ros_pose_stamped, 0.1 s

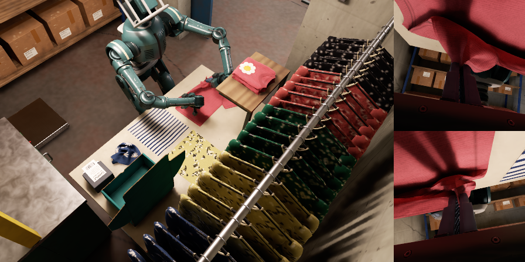R 360 -63 46, -79 0 -62, -1 -100 0, 4. L 405 175 72, -79 1 -61, 0 -100 -1, 4. Base. Camera 1178 -892 1501, -33 42 -84, 76 65 3
right_pose: {position: {x: 0.3604, y: -0.0625, z: 0.0455}, orientation: {x: -0.899, y: 0.002, z: 0.438, w: 0.001}}
right_gripper: {position: 0.0037}
left_pose: {position: {x: 0.4051, y: 0.1747, z: 0.0725}, orientation: {x: -0.897, y: 0.000, z: 0.441, w: 0.005}}
left_gripper: {position: 0.0036}
base: {forward: 0.0000, left: 0.0000, turn_left: 0.000}

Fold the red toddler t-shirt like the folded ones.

right_pose: {position: {x: 0.3486, y: -0.0635, z: 0.0482}, orientation: {x: -0.891, y: 0.002, z: 0.454, w: 0.001}}
right_gripper: {position: 0.0026}
left_pose: {position: {x: 0.3904, y: 0.1748, z: 0.0812}, orientation: {x: -0.890, y: 0.000, z: 0.457, w: 0.005}}
left_gripper: {position: 0.0015}
base: {forward: -0.0001, left: -0.0002, turn_left: 0.000}
